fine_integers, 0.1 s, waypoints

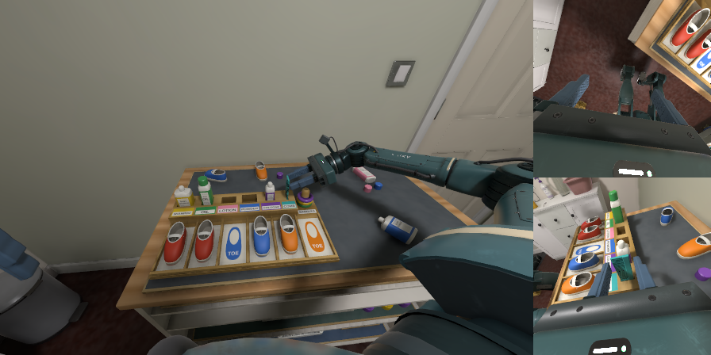R 483 -303 121, 31 86 -41, 94 -34 0, 40. L 329 237 252, 0 0 -100, 0 -100 0, 110. Base. Camera 109 -37 461, 73 -35 -59, -43 -90 0
48262,-30277,12141,-18165,-12737,-11707,3979,32949,23718,25198,31411,5,-2,11000,0,0,0

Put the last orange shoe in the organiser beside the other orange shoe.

48252,-30286,12167,-18243,-12767,-11625,3979,33027,23713,25198,31411,4,-3,11000,64,10,3
